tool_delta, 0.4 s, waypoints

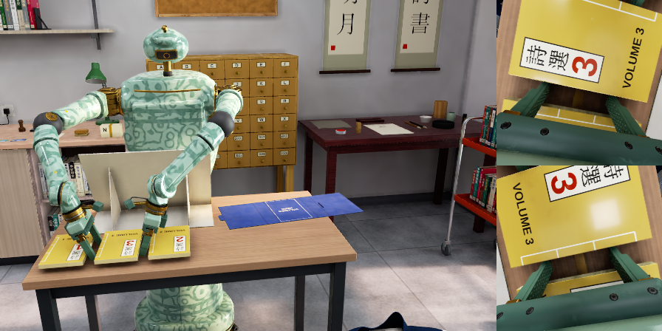R -497 656 1209, 35 93 5, 14 1 -99, 91. L -345 653 1229, -33 94 -4, -14 -1 99, 91. Base. Camera 672, 0 30 95, 100 1 0

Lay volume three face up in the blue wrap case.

R507500499500500500500 L506501499500500500500 B500500500
